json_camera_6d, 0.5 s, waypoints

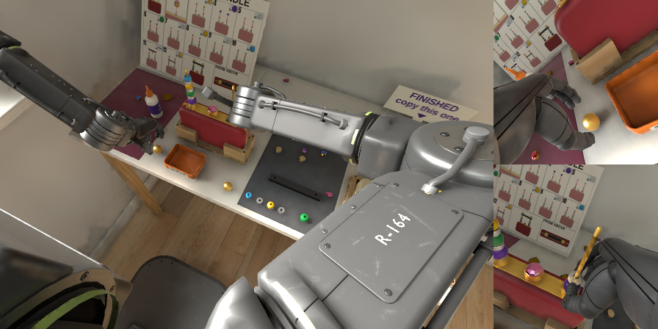R -33 -128 630, -42 29 86, 42 -78 46, 6, tips 15 25 90, 16 51 90, 5 36 61, -8 34 54, -18 33 49. L -262 -60 719, -4 51 86, -25 83 -50, 45, tips 13 -11 104, 20 -68 105, 6 -68 105, -8 -34 55, -18 -33 50. Base. Camera 644, 4 -50 -87
{"right": {"position": [-0.033, -0.128, 0.630], "rotation": [-0.806, -0.555, -0.206, 0.420, -0.781, 0.463], "gripper": 0.006, "thumb": [0.015, 0.025, 0.090], "index": [0.016, 0.051, 0.090], "middle": [0.005, 0.036, 0.061], "ring": [-0.008, 0.034, 0.054], "little": [-0.018, 0.033, 0.049]}, "left": {"position": [-0.262, -0.060, 0.719], "rotation": [0.966, 0.241, -0.092, -0.254, 0.828, -0.499], "gripper": 0.045, "thumb": [0.013, -0.011, 0.104], "index": [0.020, -0.068, 0.105], "middle": [0.006, -0.068, 0.105], "ring": [-0.008, -0.034, 0.055], "little": [-0.018, -0.033, 0.050]}, "base": [0.000, 0.000, 0.000]}

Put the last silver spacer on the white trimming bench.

{"right": {"position": [-0.028, -0.173, 0.550], "rotation": [-0.806, -0.555, -0.205, 0.420, -0.781, 0.462], "gripper": 0.000, "thumb": [0.015, 0.030, 0.088], "index": [0.016, 0.046, 0.089], "middle": [0.005, 0.036, 0.055], "ring": [-0.008, 0.034, 0.050], "little": [-0.017, 0.034, 0.045]}, "left": {"position": [-0.262, -0.060, 0.719], "rotation": [0.966, 0.241, -0.092, -0.254, 0.828, -0.499], "gripper": 0.045, "thumb": [0.013, -0.010, 0.104], "index": [0.020, -0.069, 0.105], "middle": [0.005, -0.069, 0.105], "ring": [-0.008, -0.034, 0.055], "little": [-0.018, -0.033, 0.050]}, "base": [0.000, 0.000, 0.000]}
